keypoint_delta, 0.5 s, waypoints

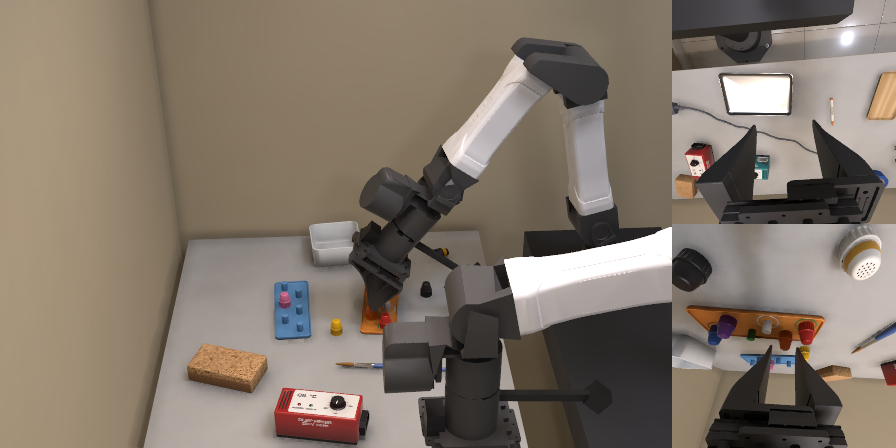R 32 1004 1407, -60 80 6, -10 0 -99, 31. L 160 854 841, -1 100 0, 2 0 -100, 75. Camera 1044, -2 52 85, 100 4 0

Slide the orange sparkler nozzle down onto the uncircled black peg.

R524419503501498544492498457 L500500500
